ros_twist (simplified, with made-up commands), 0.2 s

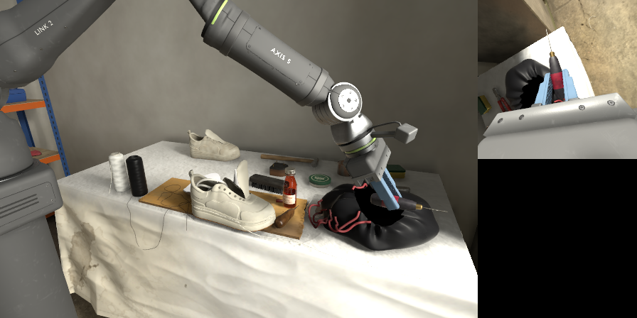R 386 -716 762, 10 -53 -84, -97 12 -20, 22. Camera -187 -683 1036, 83 45 -34, 47 -88 -4

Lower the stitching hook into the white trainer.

twist: {linear: {x: 0.015, y: 0.184, z: 0.136}, angular: {x: 0.03, y: -0.06, z: -0.04}}
gripper: {position: 0.018}
